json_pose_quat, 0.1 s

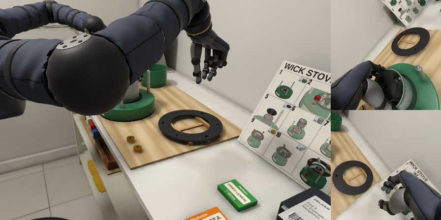R 540 -330 261, 0 0 -100, 96 28 0, 22, tips 15 28 125, 23 66 126, 6 66 126, -10 40 66, -22 39 60. L 495 73 142, -1 -3 -100, -90 44 0, 96, tips 14 12 123, 21 -104 125, 4 -101 125, -12 -98 122, -28 -96 106. Base. Camera 103 -832 479, 49 76 -43, 85 -53 2
{"right": {"position": [0.540, -0.330, 0.261], "rotation": [0.000, 0.602, 0.799, 0.001], "gripper": 0.022, "thumb": [0.015, 0.028, 0.125], "index": [0.023, 0.066, 0.126], "middle": [0.006, 0.066, 0.126], "ring": [-0.010, 0.040, 0.066], "little": [-0.022, 0.039, 0.060]}, "left": {"position": [0.495, 0.073, 0.142], "rotation": [0.012, 0.531, -0.848, 0.009], "gripper": 0.096, "thumb": [0.014, 0.012, 0.123], "index": [0.021, -0.104, 0.125], "middle": [0.004, -0.101, 0.125], "ring": [-0.012, -0.098, 0.122], "little": [-0.028, -0.096, 0.106]}, "base": [0.000, 0.000, 0.000]}

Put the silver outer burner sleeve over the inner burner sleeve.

{"right": {"gripper": 0.023, "little": [-0.021, 0.039, 0.060]}, "left": {"rotation": [0.013, 0.530, -0.848, 0.007], "gripper": 0.085, "thumb": [0.014, -0.004, 0.126], "index": [0.020, -0.097, 0.127], "middle": [0.005, -0.096, 0.125], "ring": [-0.011, -0.095, 0.122], "little": [-0.028, -0.096, 0.107]}}
